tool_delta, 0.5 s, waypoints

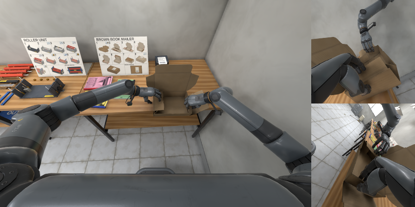R 226 588 398, 0 97 26, -99 -4 15, 9, tips 17 29 124, 24 55 125, 6 54 125, -14 58 121. L -6 573 440, 39 92 8, -90 39 -17, 45, tips 17 -16 124, 26 -77 125, 6 -78 125, -15 -77 121. Base. Head 0 54. Camera 647, 0 81 59, 100 0 0

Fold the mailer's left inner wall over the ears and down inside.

R490506522503522500491t505542480i499479489m500489494r501489497 L504504503502500498498t500501500i500500500m500504500r500500500 B500500500
